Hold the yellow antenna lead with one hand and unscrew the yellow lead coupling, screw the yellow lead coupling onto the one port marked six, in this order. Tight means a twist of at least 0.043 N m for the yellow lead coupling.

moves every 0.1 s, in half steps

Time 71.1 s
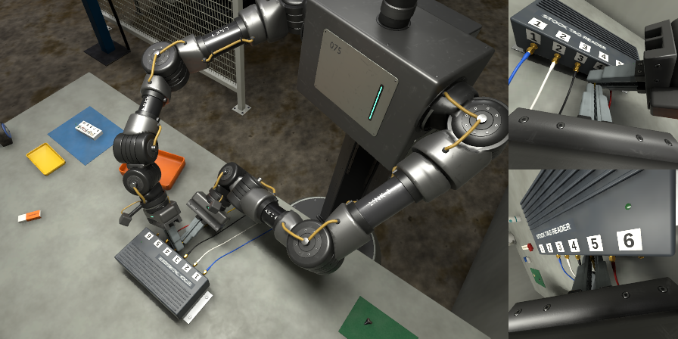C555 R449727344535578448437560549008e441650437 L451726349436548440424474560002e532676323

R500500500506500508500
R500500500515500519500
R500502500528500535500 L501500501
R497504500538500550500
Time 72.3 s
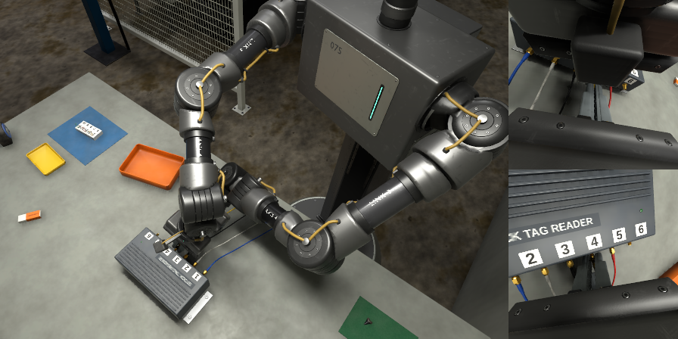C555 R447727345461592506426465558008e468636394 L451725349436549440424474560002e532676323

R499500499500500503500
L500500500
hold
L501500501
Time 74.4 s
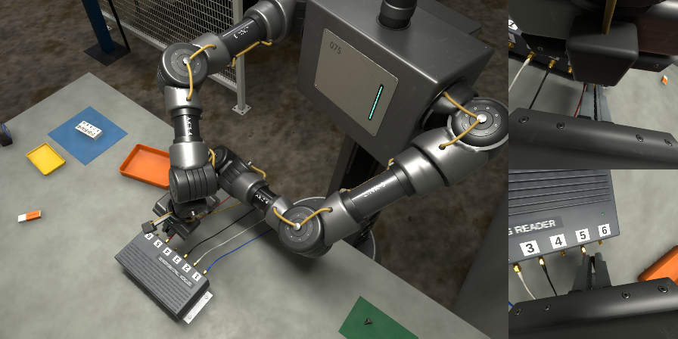C555 R440720354460592506426464558008e460625400 L444719358436549440424474560002e527675333

R470522519 L470522519
R477524511 L477524511
R486524507 L486524504
R493520502 L493520502
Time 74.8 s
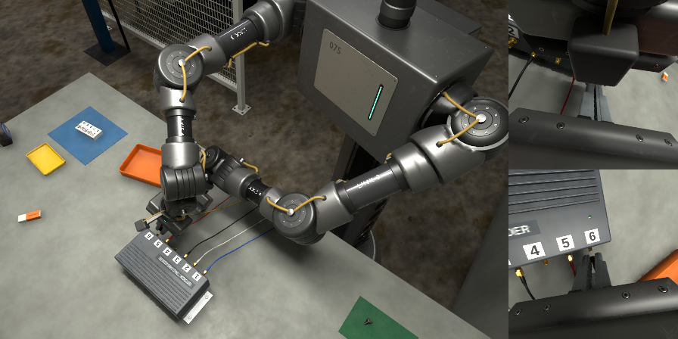C555 R435725357461592506426465558008e458628403 L439723361436549440424475560002e525674339

R497514500e499520501 L496516499
R499510499 L499510499
hold
R500502500 L500502500
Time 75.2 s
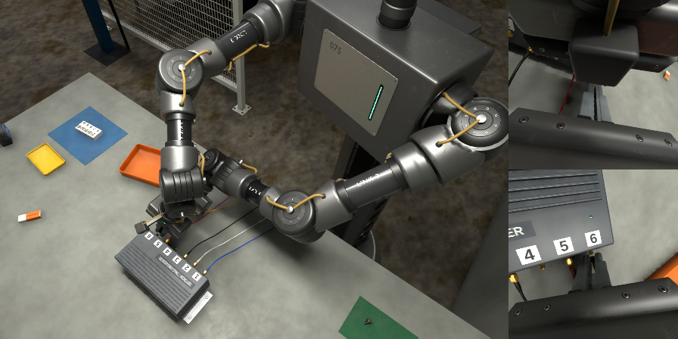C555 R434727357461592506426464558008e458631403 L438725361436549440424474560002e525675340

hold
L500500500
hold
R500498500
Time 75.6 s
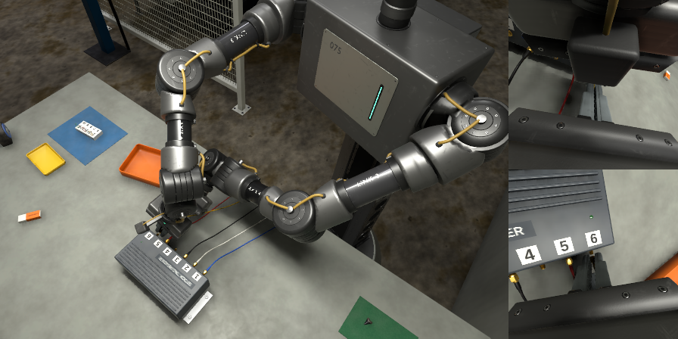C555 R434727357460592506426464558008e458631403 L438726361436549440424474560002e525675340

R499498499 L497498497
R498496496
R497498495 L497498495
R497498495 L497500495
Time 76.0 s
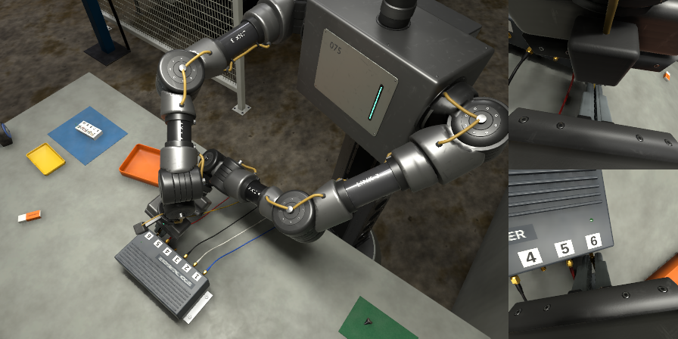C555 R434727356461592506426464558008e458631402 L437725360436549440424474560002e524675340

R497500495 L497500495
L496500496
hold
hold
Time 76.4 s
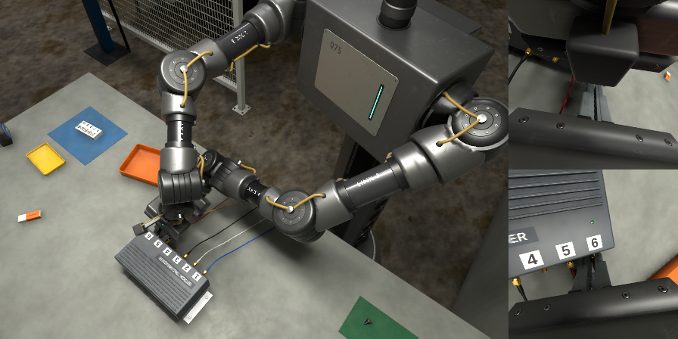C555 R434727356461592506426464558008e458631402 L437725360436549440424474560002e524674340

L499500499
hold
hold
hold
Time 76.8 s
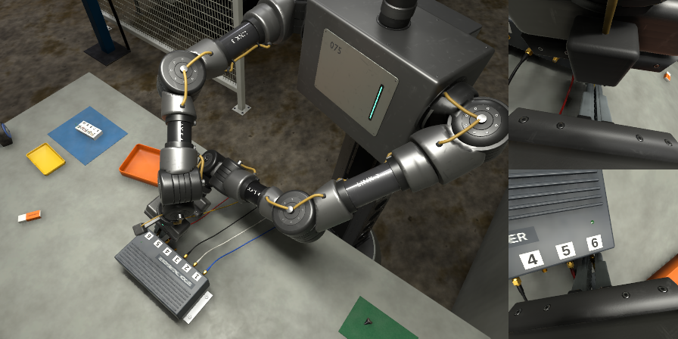C555 R434727356461592506426464558008e458631402 L437725360436549440424474560002e524674340

hold
R499500499497500495500
R499500499492502491500
R500500500485502481500 L499500499499498501500
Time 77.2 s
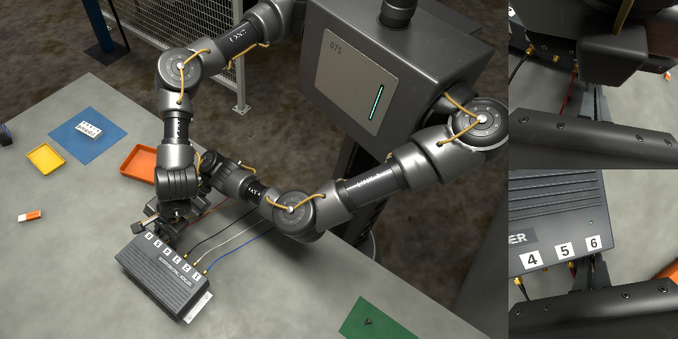C555 R434727355465594504425470559008e457631404 L437725359436549440424474560002e524674340

R500500500479500473500
R501502499471500464500
R501502499466500457500
R501502499465500453500
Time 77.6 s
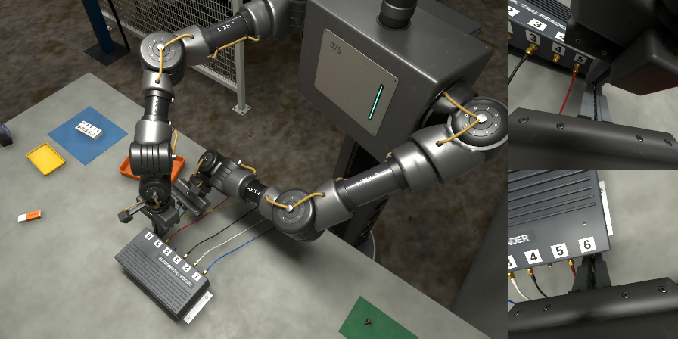C555 R434727355490598484421502562008e446631419 L437725360436548440424474560002e524674341

R503500497462500450500
R503500497463502451500
R503500497463502454500
R501500499466500460500
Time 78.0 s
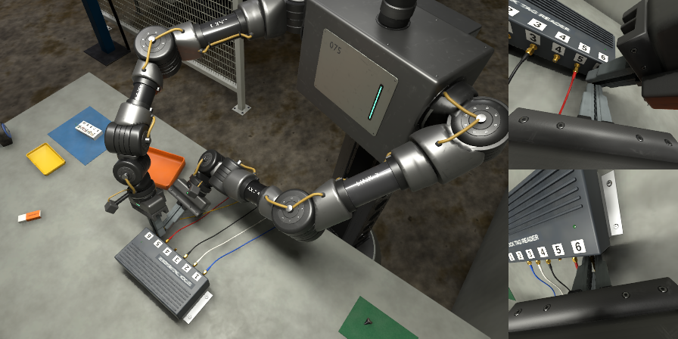C555 R434727355521589459429543556008e439639436 L437725360437548440424474560002e524674341

R501498499472500465500
R501498499482500476500
R500500500489500488510
R500500500503500505507
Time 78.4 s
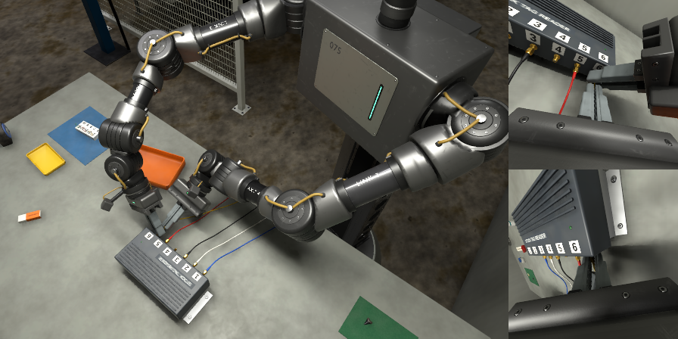C555 R434727355533579449436559550008e439645442 L437725359437548440424474560002e524674341

R501502501520502526500
R501502501541502550500
R500504503557500569500 L501500499
R497500503563498580500e556432352
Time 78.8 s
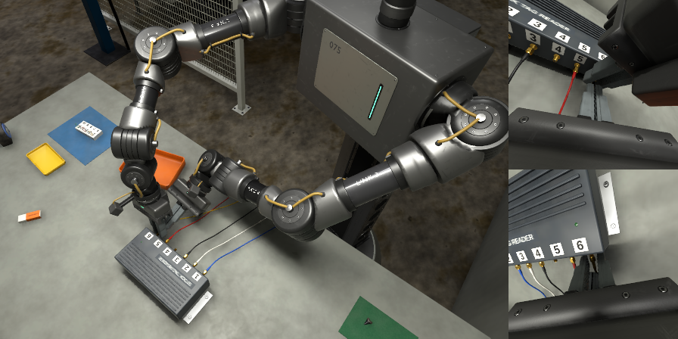C555 R434728355502597475423517561015e441636431 L437725360437548439424474559002e524674341

R496500502563500580500
R494496500551500566500
R496496502535500547485
R497496503511500515500
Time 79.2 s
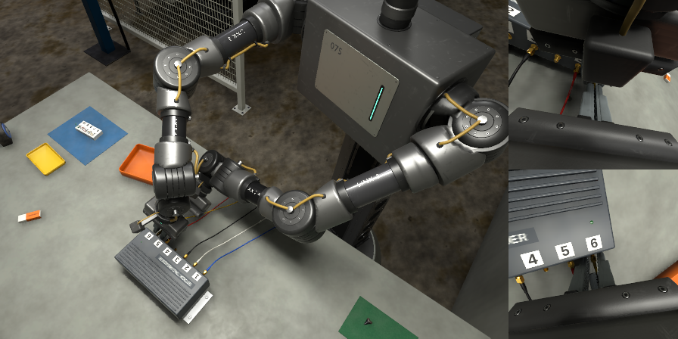C555 R434727355465594503425471559015e455631405 L437725359436548440424474560002e524674341

R500500503486500482500 L497502500500500500500
R503504500461500450500
R504504498447500430500 L500500500
R505502497438500419500
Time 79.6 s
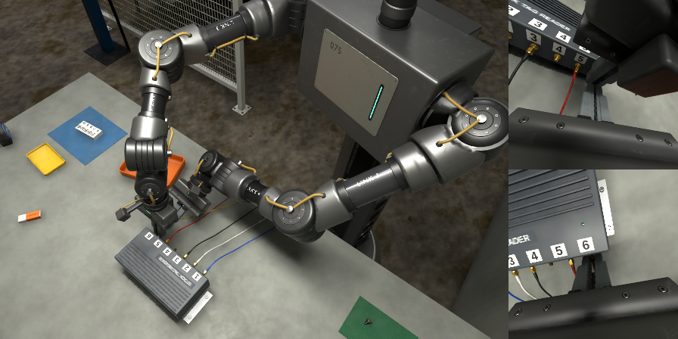C555 R434727355491598483422503562008e445632422 L437725359436548440424474560002e524675340

R505500497437500420500 L500500497
R503498497449500437500
R501498499466500457500 L501500499
R500498500483502477500
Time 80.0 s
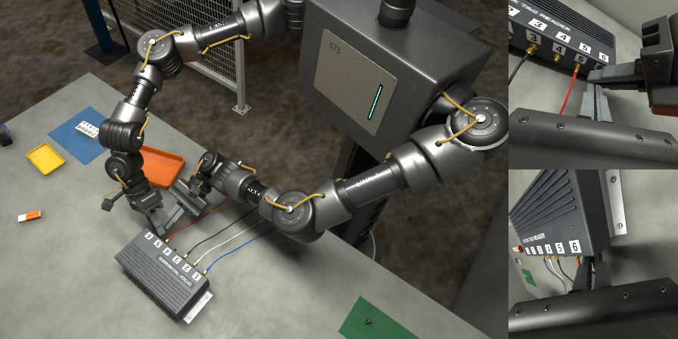C555 R435727355534580450436559550008e439644441 L437725359436548440424474560002e525675340

R500500500
hold
hold
hold
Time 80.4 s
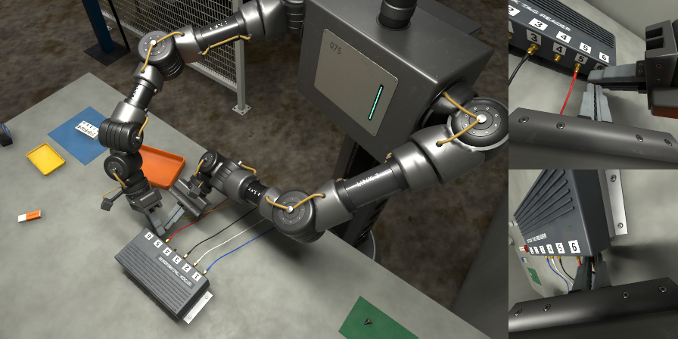C555 R435727355535578448438560550008e439646442 L437725359436548440424474560002e524675340

hold
hold
hold
R499500501509500514510
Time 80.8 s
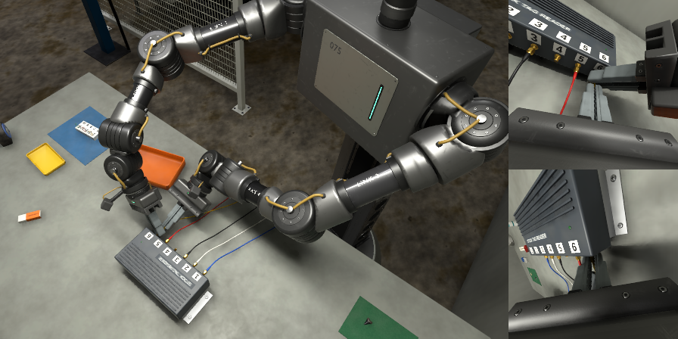C555 R435727355534579448437560550008e439646442 L437725359436548440424474560002e524675340

R499502501522500530507
R500504503541500553500
R500502503557500569500e530424393 L500500497
R499500501563498580500 L500500497
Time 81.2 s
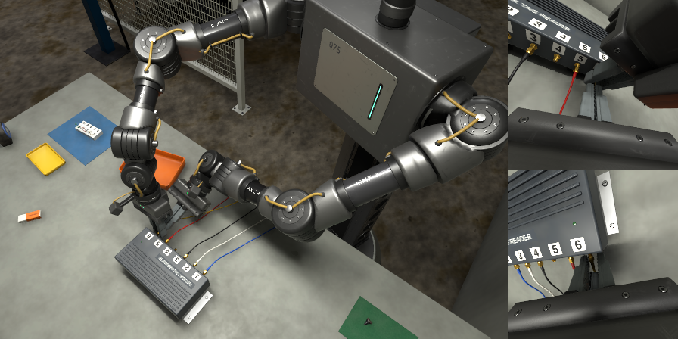C555 R434728356501597475423517561015e440636432 L437725359436548440424474560002e524674340

R496498499563500583500
R496496499551500566500
R496494499534500546485
R497498503511500512500
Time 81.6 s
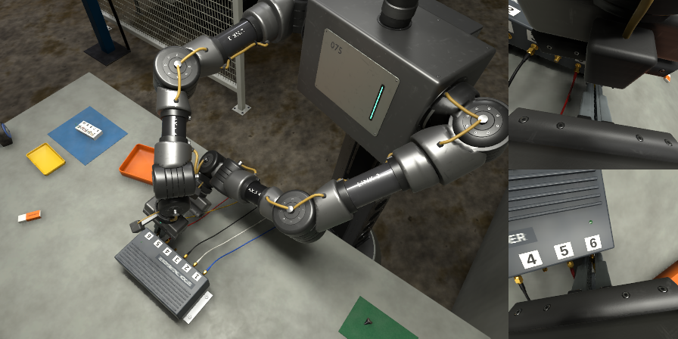C555 R434727356464593504426468559008e455631406 L437726359436548440424474560002e524674340

R500500503486500482500
R503502500463500451500
R504502498448500430500
R507502498438500419500 L500500500
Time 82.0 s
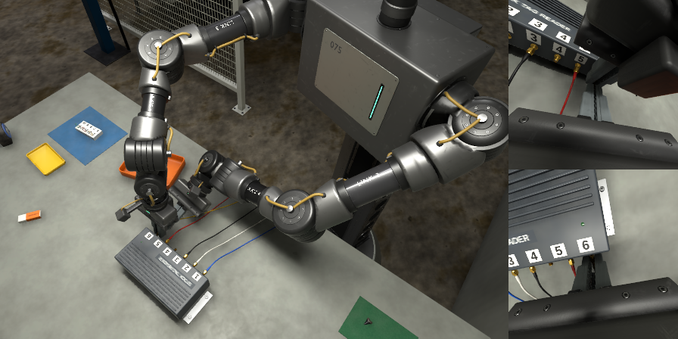C555 R434727355491598483422503562008e445632422 L437725359436548440424474560002e524674340

R507500498439500422500 L501500501
R506498502451500438500 L503500503
R504498504466500457500 L503500503
R503498505483502477500
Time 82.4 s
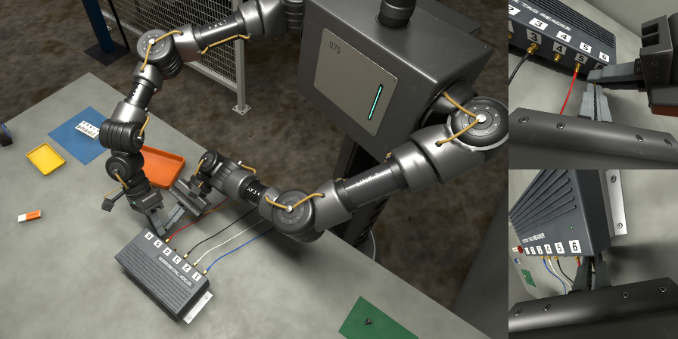C555 R435727355533580449436558550008e439644442 L438726359436548440424474560002e524674340

hold
R502500504499500499500
hold
hold
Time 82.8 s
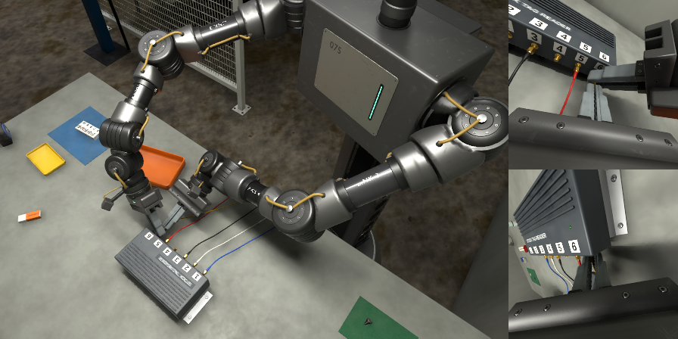C555 R435727355534578448437560549008e439646443 L438726359436548440424474560002e524674341

R502500504511500512510
R500500503524498527507
R500502500541498550500
R499502499555500567500e529428389 L501498501501502499500
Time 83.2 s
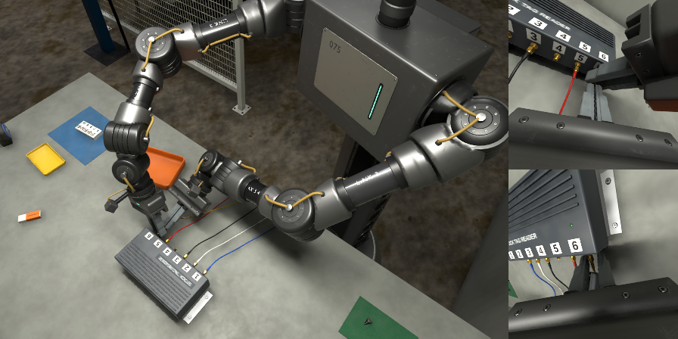C555 R434727356520590460428541557015e439640437 L437726360436548439424474560002e524674341

R500500500563500580500
R496496502563500583500
R496494502551498569500
R497494500534500546485
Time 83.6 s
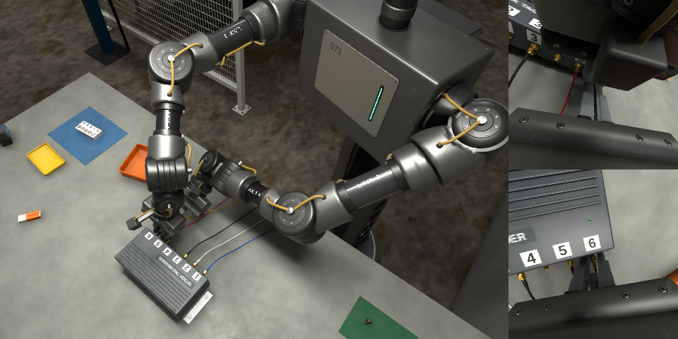C555 R434727356468595501424474559009e452631410 L438725359436549440424474560002e524675340

R499498501509500514500 L500500503
R501500501486500482500
R504502498463500451500 L501500501
R505502497447500430500
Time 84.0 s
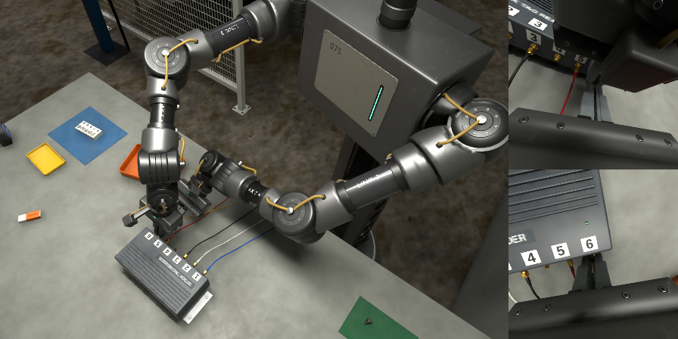C555 R434727355484598489422494562008e449631414 L438725360436549440424474560002e524675340

R507500495438500419500
R505498497439500422500
R503498497449502437500
R501498499466502460510
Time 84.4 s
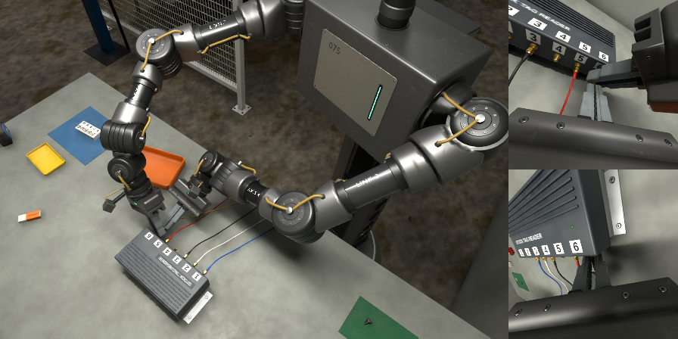C555 R435727355530583453434554552008e439642439 L438726360436549440424474560002e525675340

R500498500492502491507 L501498501
R500500500515500519500
R500502500538500550500e509438439
R501504501555500570500
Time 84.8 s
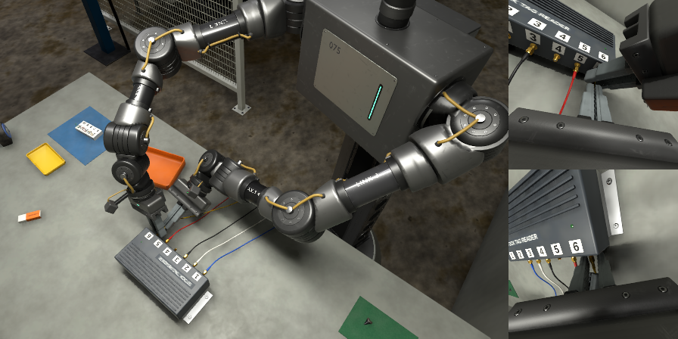C555 R434728355515592465426534558015e439640437 L437725360436549440424475560002e525675340

R499500501563500583500
R497498503563500583500 L501500499
R495494503551500566500
R496494502535500545485
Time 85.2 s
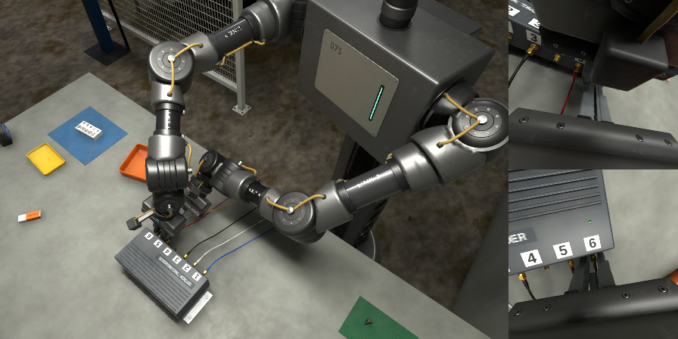C555 R434727356468595501424474560015e452631410 L438725359436549441424474560002e524674340

R497498503511500512500
R501502501486500482500
R500504503463502451500
R505504497447500430500 L500500500
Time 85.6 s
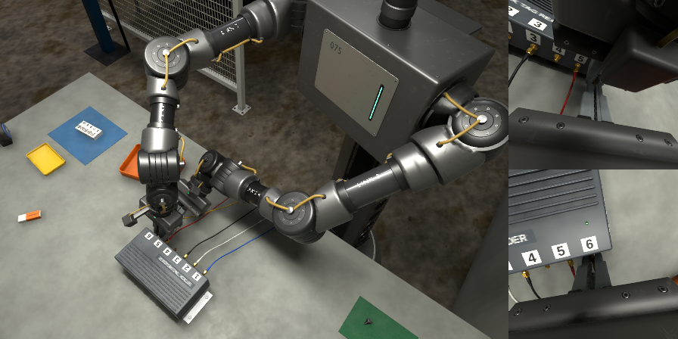C555 R434727355484598489422494562008e449631414 L437725359436549440424474560002e524674340

R505502497438500419500
R505500497437500420500
R504500498449500437500
R501498499466500460510
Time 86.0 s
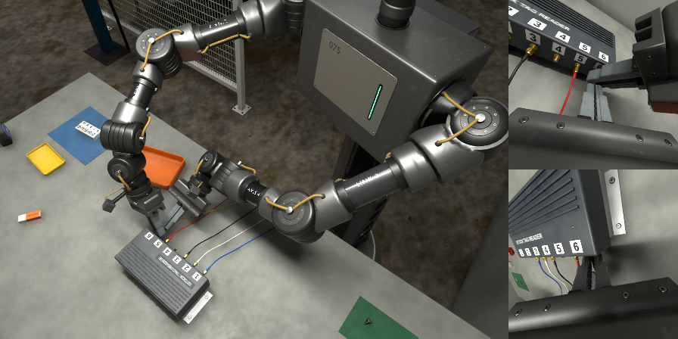C555 R435727355530583453433554552008e439642439 L437726359436549440424474560002e525674340

R500500500492502491507 L500498500
R500502500517502520500
R501504501540500549500
R501502501555500570500e528428393
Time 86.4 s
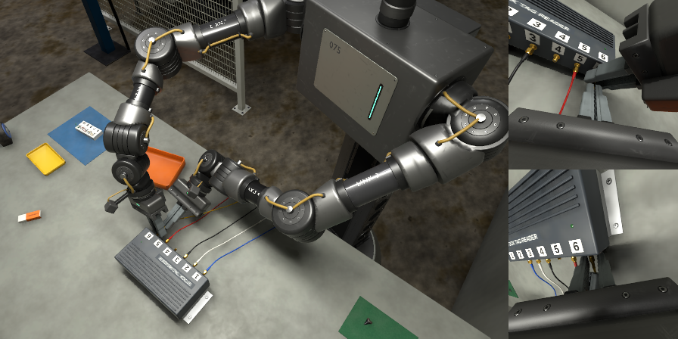C555 R434728355515592465426534558015e439640437 L437725360436549440424475560002e525674340

R499500501563500583500
R496498502563500583500
R496496502551498566500
R496496502535500545485 L500500500
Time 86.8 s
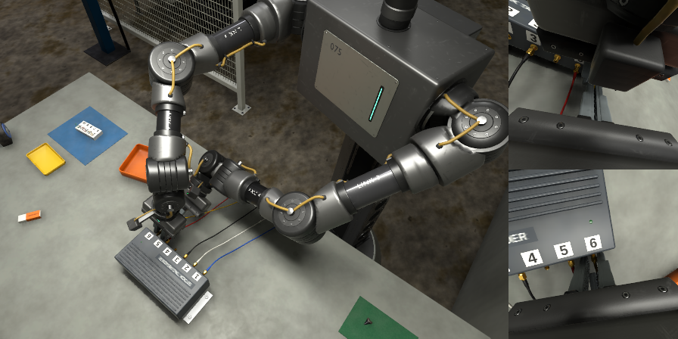C555 R434727355468595501424474559015e452631409 L437725359436549441424474560002e524675340

R497498503509500514500
R500502503486500482500
R500502503463502451500
R505502497446500428500 L500500500
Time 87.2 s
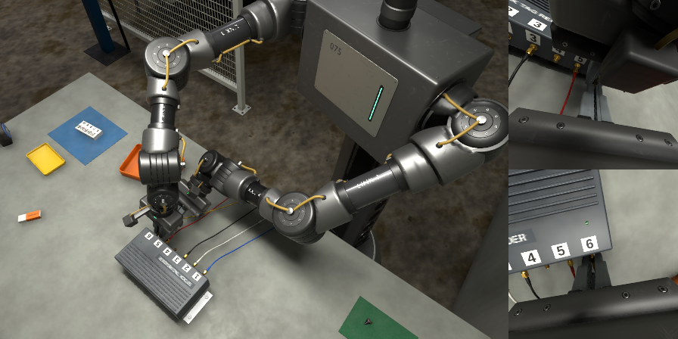C555 R434727355484598489422494562008e449631414 L437725359436549440424474560002e524675340

R507502495437500417500
R505500497438500419500
R503498497449500437500 L500498497
R501498499466500457500
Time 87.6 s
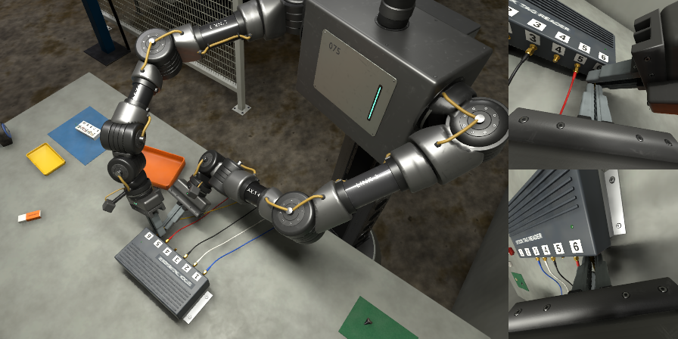C555 R435727355530583453434554552008e439643439 L437725359436549440424474560002e525675339

R500498500482502478500 L501498499
hold
L500500500
hold
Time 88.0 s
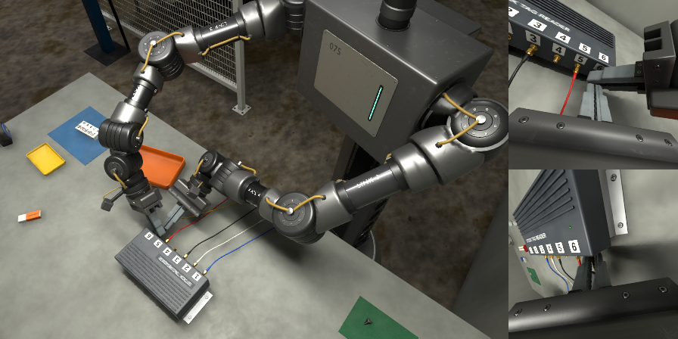C555 R435727355535578449437560550008e439646442 L437725359436549440424474560002e525675340

hold
hold
R500500500511500512510 L500500500499500501500
R499502499523500528507e502458467
R500502500540500551500
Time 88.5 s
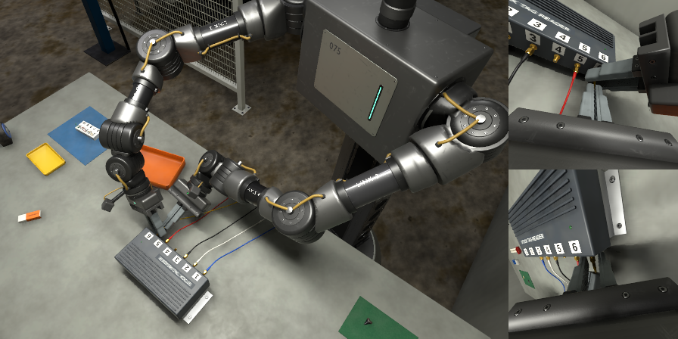C555 R434727355528584454433551553018e439643440 L437725359436548440424474560002e524674340

R500502500555498570500
R499502501563498580500
R496498502562500581500
R496496502551500566500
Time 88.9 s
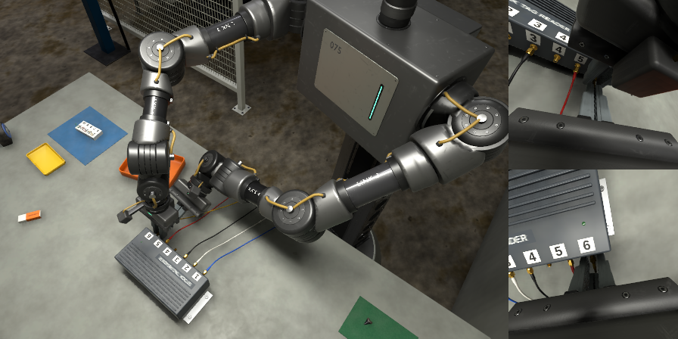C555 R434728355482598491422491562015e448631416 L437725359436548440424474560002e524674340

R499494501534500546485
R497498503509500514500
R501502501486500482500
R506504500464500450500 L500498500
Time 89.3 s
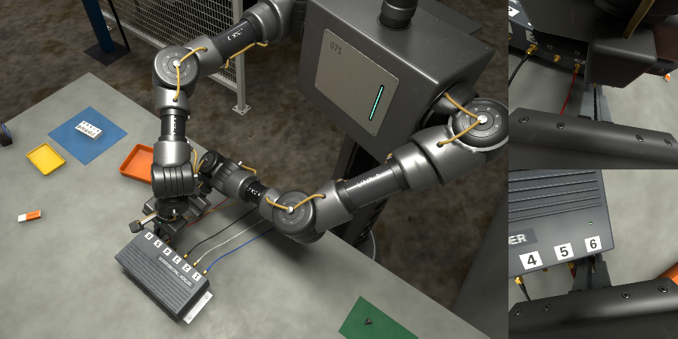C555 R433727355469595500424475560008e453631408 L437725359436548440425474560002e524674340

R507502498447500430500
R508502497437500417500 L499500499500498500500
R507500495438500419500
R504498498449500437500
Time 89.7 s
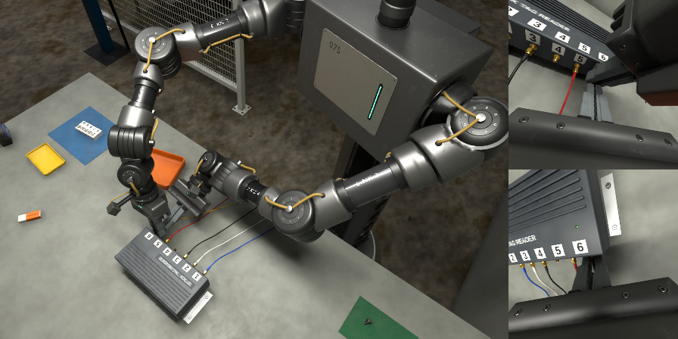C555 R434727355518591462427538557008e440639435 L437725359436548440424474560002e524674340

R503498497466500460510
R500500500492502491507 L501498499
R501502501515502519500
R501502501540500549500
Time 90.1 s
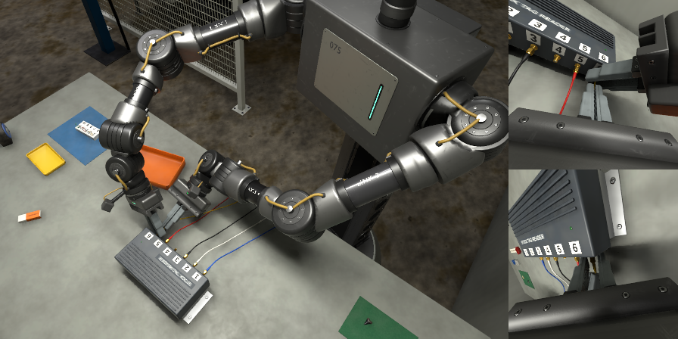C555 R434727355528584454433551553015e439643440 L437725359436548440424474560002e524674340

R501504501555500570500e529424395
R497500500564500581500
R496498502563500583500
R496496502551500566500
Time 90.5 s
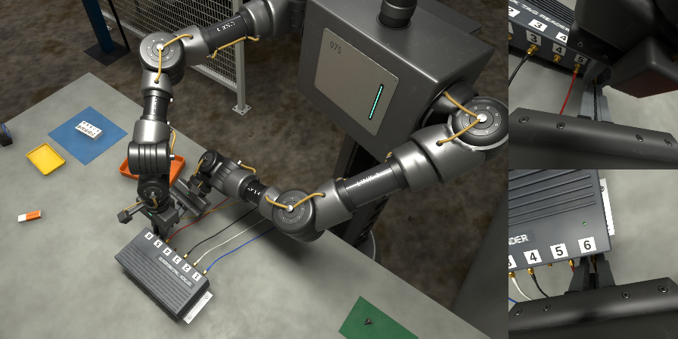C555 R434728355482598491422491562015e448631416 L437725359436548440424474560002e524674340

R496496502534500546485
R497498503509500514500
R500502503488500484500
R504504501464500450500
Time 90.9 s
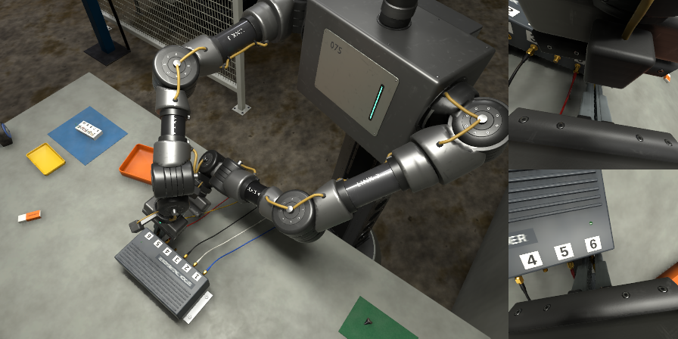C555 R433727355468595500424475560008e454631408 L437725359436548440424474560002e524674340

R507504498447500430500 L500500500
R508502497438500419500
R507500495438500419500
R505498497451500435500
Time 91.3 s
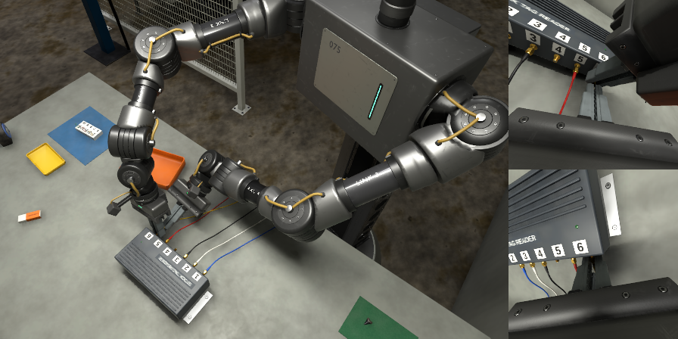C555 R434727355518591463427538557008e440639435 L437725359436548440424474560002e524674340

R503498497468500458510
R500500500492500491507
R500502500514502520500
R501502501538500550500
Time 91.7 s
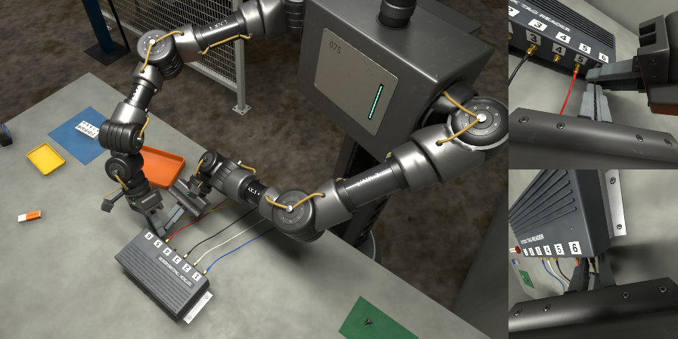C555 R434727355528584454432551553015e439643440 L437725359436548440424474560002e524674340

R501504501555500570500
R497500500564500581500
R496498502563500583500
R495494503551500566500e591474358
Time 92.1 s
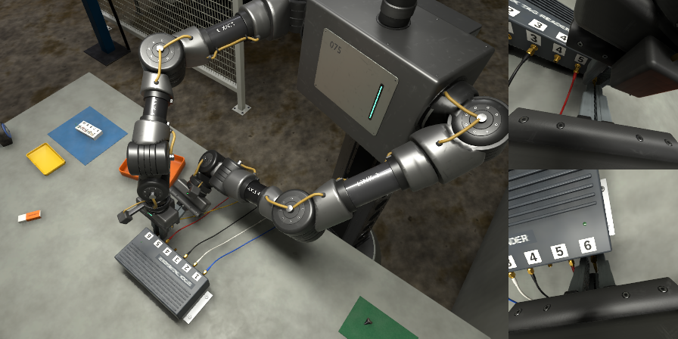C555 R434728355488598486421499562015e448632416 L437725359436548440424474560002e524674340

R496496502534500546485
R497498503509500514500
R499500501486500482500
R503504500464500450500 L499500501
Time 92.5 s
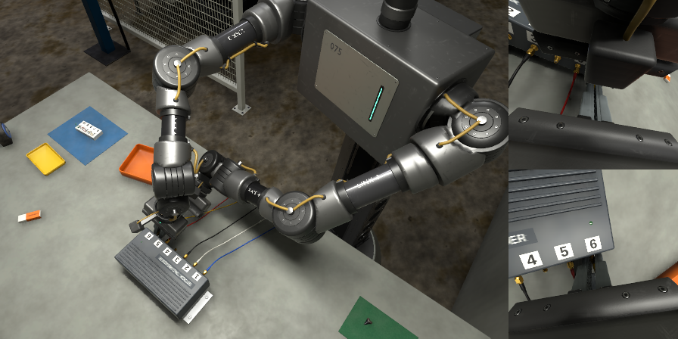C555 R433727355469595500424475560008e454631408 L437725359436548440424474560002e524675340

R505504497447500430500 L500500500
R507502495438500419500
R507500495437500420500
R504498496449500437500
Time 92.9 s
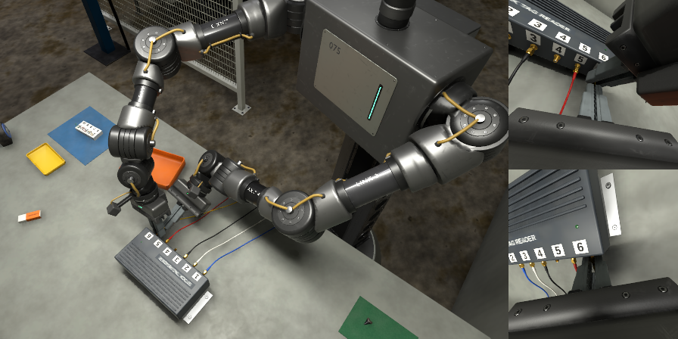C555 R434727355517591463427537557008e440639435 L437725359436548440424474560002e524675340

R503498497465502455500
R500500500483502477500 L501498499
R500500500
L500500500
